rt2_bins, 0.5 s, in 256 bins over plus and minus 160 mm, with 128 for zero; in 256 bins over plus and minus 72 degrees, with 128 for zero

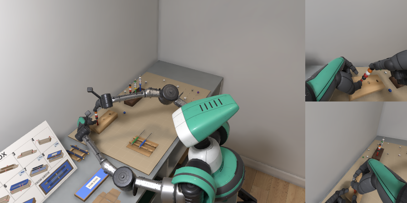R 744 -112 169, 59 6 -81, 11 -99 0, 4, tips 15 33 124, 16 57 126, 7 45 62, -10 43 56, -22 42 51. L 753 -78 100, -15 -86 -49, -98 18 0, 11, tips 15 -29 124, 16 -66 125, 6 -43 74, -10 -40 66, -22 -39 59. Base. Camera 10 905 1092, 29 -76 -58, -93 -36 1

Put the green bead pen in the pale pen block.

0 128 128 128 128 128 128 223 128 124 128 127 134 128 128 127 133 128 126 133 128 127 132 72 157 139 128 128 128 227 128 128 128 128 128 128 128 128 128 128 128 128 128 128 128 128 128 128
